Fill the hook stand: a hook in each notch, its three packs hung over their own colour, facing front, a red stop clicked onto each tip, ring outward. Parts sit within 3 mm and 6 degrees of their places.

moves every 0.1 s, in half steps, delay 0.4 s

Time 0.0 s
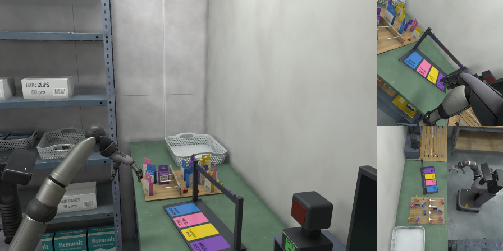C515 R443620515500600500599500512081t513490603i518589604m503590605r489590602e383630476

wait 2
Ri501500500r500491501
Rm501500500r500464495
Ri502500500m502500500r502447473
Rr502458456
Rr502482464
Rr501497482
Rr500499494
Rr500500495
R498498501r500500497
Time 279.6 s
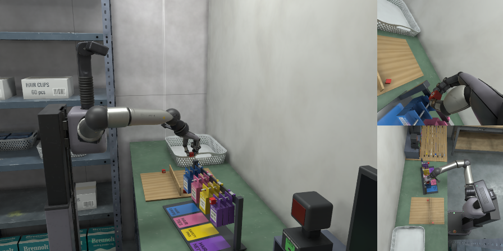C515 R503615569501600500583499556013t512526604i519551605m506552605r492536547e420564520

R480526422499392498500
R483530423499392498500
R488540426500400500500
R496552431500416500500
R504556447500440500500
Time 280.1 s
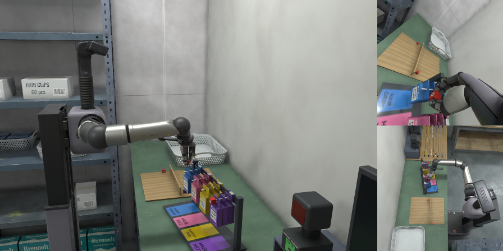C515 R498619550502600500516500599013t512526604i519551605m506552605r492536547e423579517

R513550470500464500500
R513538489
R511524500
R506512504t503520492
R503506503
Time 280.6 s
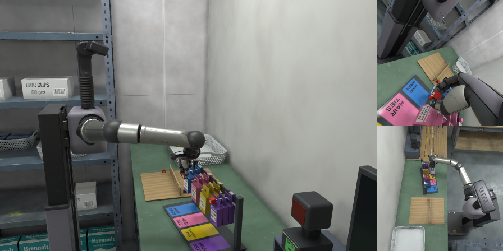C515 R497627538502600502466499594013t512526604i519551605m506552605r492536547e433577523

hold
hold
hold
hold
R499498504498504501500
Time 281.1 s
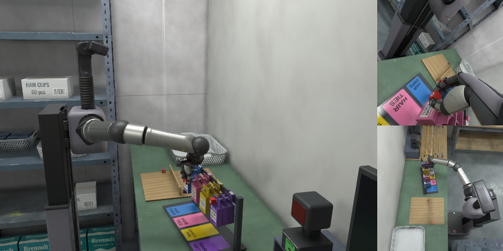C515 R499632537502600502461499592013t512526604i519551605m506552605r492536547e438578527

R504498505496512501500
R509498507497516503500
R512498509497514503500
R513498508
R513498508
R513498508
R512498509
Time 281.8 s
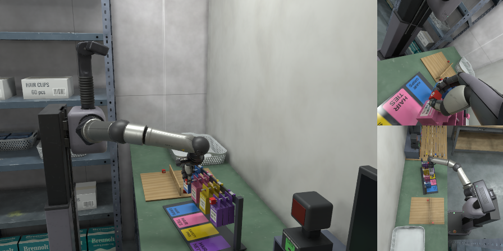C515 R500632537502600500466500594013t513526604i519551605m506552605r492536547e438578527

R512498509
R512498509
R511498507
R508498505
R506498506
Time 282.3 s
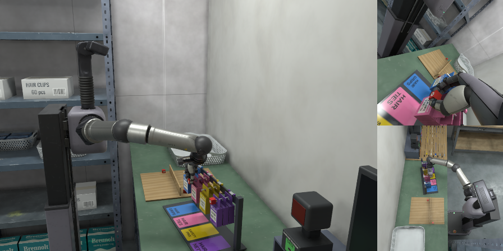C515 R503632539500600500469500595013t513526604i519551605m506552605r492536547e441578530

R503498503
R499498503
R496500499
R494500500
hold
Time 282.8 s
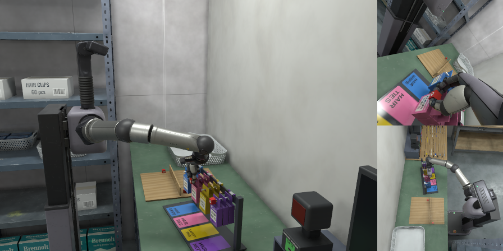C515 R505632540500600500469500595013t513526604i519551605m506552605r492536547e444579532

R496498499
hold
hold
Rt502510497i500495498m499495498
R494496500t501500500i500499500m500499500
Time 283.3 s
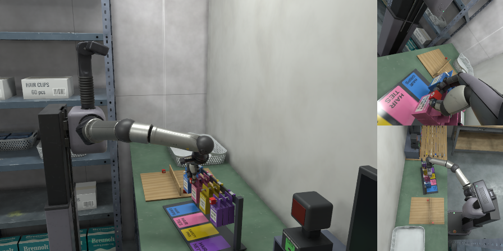C515 R504632540500600500469500595013t512526604i519551605m506552605r492536547e443579531

R491490499t500499500i500502500m500501500
R489480500t500498500i499503500m500503500
R489460504t500497500i500504500m500504500
R489442517499498498500t501496500i500505500m500504500r500499502
R480440556499492498500m500503500r500499504
R469450596499480498500r500499505
R457472635497462499500r500499505
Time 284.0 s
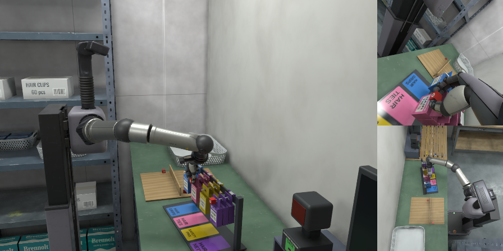C515 R503630539500600500469500595018t512524604i519554605m506555605r492536547e441577530

R450494656496444499500r500499504
R445512666495430498500
R442524670495424498500
R442534670497420497500r500500501e546482564
R441540668497420497500e554486578
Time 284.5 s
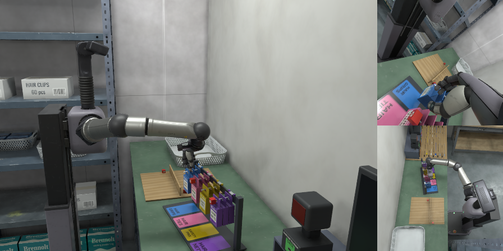C515 R499621551502600499461502592026t512520604i519558605m506558605r492534552e438572529

R443548667499420496500e559492593
R444552665499420496500e560496608
R446560664499418496500e559504621
R445566660499418496500
R446574658500420494500
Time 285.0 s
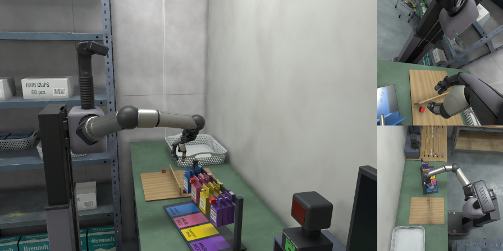C515 R488627587505600496417506556026t512520604i519558605m506558605r492534555e447567543

R447578655502420493500
R447582653502420493500
R448584651502420495500
R448584646502424495500
R451582641502432495500
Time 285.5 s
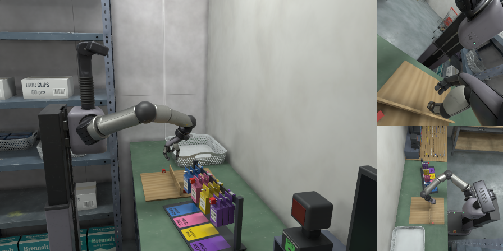C515 R479638616509600498401509509026t512520604i519558605m506558605r492534555e456568564

R456572624503450497500
R463562603503466497500
R474550571
R485540541
R492528520
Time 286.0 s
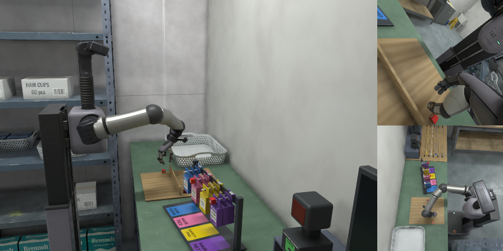C515 R469657649512599505413513453026t512520604i519558605m506558605r492534555e458581601

R496518508
R499510503
hold
hold
hold
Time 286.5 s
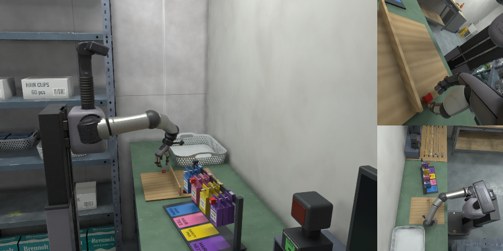C515 R465666661512599508418514444026t512520604i519558605m506558605r492534555e454588611

hold
hold
hold
R499500496
hold
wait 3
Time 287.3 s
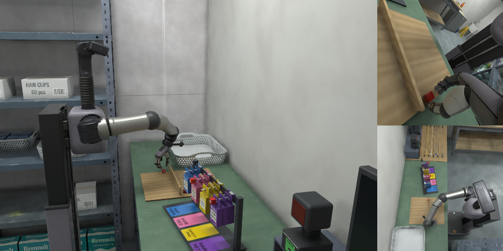C515 R465667661512599508418514444026t512520604i519558605m506558605r492534555e454589611

R498516501
R497530499
R497536499
R498530501
R498518501
hold
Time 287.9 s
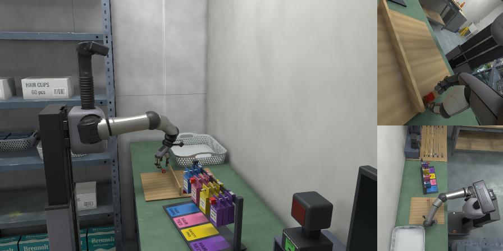C515 R465668661512599508418514444026t512520604i519558605m506558605r492534555e454590612

hold
hold
Rt500503501i500496500m500496500
Rt500504501i500495500m500495500
Rt500504500i500495500m500495500
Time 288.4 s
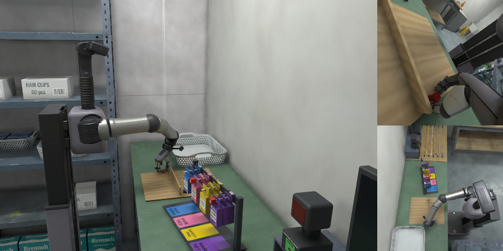C515 R465673661512599508418514444026t512520604i519558605m506558605r492534555e454592612

Rt500506500i500495500m500495500
Rt500506500i500494500m500495500
Rt500501500i500500499m500495500
Rt501507498i500496499m499497499
Rt502516495i499493498m499495497r500500498
Rt503524491i498489496m499491495
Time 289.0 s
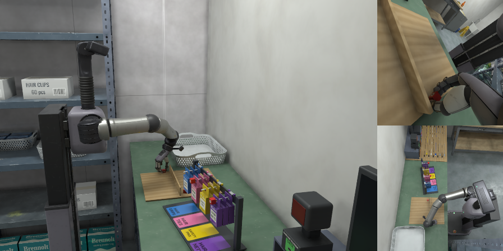C515 R465673661512599508418514444017t512524605i520553606m506553605r492534555e454592612

Rt503524491i498488496m500490495r500500497
R498496501t502523491i498487495m500489495
R499478498t501518493i498490496m500489495r500500498e505492492
R500454489t500515495i498493498m499491496r500500498
R510426456500512500500r500500498
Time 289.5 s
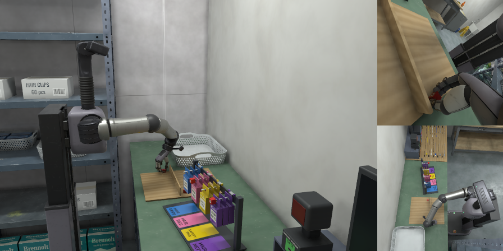C515 R465673661512599508418514444013t513526605i520552606m505551605r492534554e454592612

R517408417500528500500r500500498
R526408378500552500500t499515495r500500498
R529418351501572502500t500517494i498491497m500490495r500501498
R532432335501588502500t500519493m500488495
R534440328501596502500t500521492i498490496m500487494r500501499e488446302
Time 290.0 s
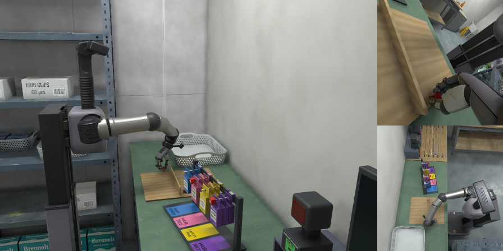C515 R465668659512599508418514445011t514527604i520550605m505551606r492534551e456588609

R533446326503598501500r500501499
R533448326503598501500
R534448328503598501500r500501499
R535448330501598502500
R535450330500596500500
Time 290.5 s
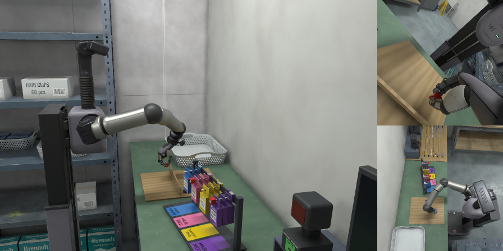C515 R473651627515599501401515496010t513527604i520549605m504551606r492535548e458570568

R535450332500596500500e400516364
R536450334500592500500e400528381
R535452338500586500500e406540400
R533458356500568500500e427538428
R529464381498548501500t499521492e452528456
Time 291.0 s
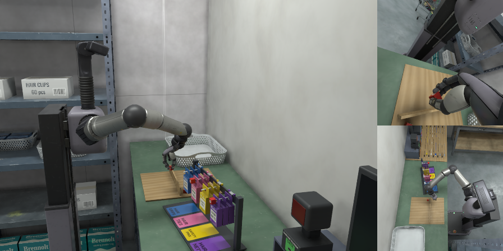C515 R480642595513599494417515554010t513527604i520549605m504551606r492536547e446567541

R528474420498526501500e479510482
R528482454
R523490481497504499500
R518494496t498515495i499495498m500490495
hold
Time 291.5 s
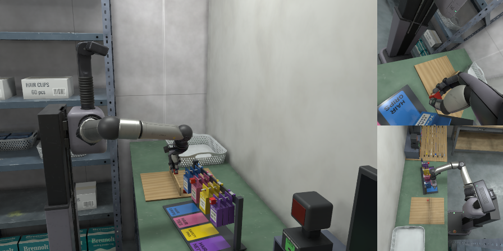C515 R486633564509599489457514589010t513527604i520549605m504551606r492536547e429574521

R505498502
hold
hold
hold
hold
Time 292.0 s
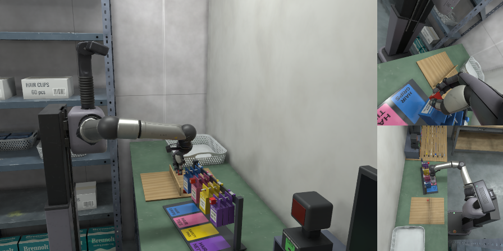C515 R491631558508599488462514591011t511527604i520549605m504551606r492536547e429573522

hold
hold
R499498504t501515495
hold
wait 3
R498500501504492501500
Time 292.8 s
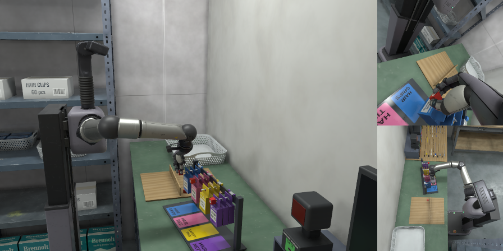C515 R491631558508599488462515591011t511527604i520549605m504551606r492536547e430573522

R498502501511480502500
R498502501518470504500
R498502501520468503500
R501502502516474503500
R506500504
R509500507504492501500
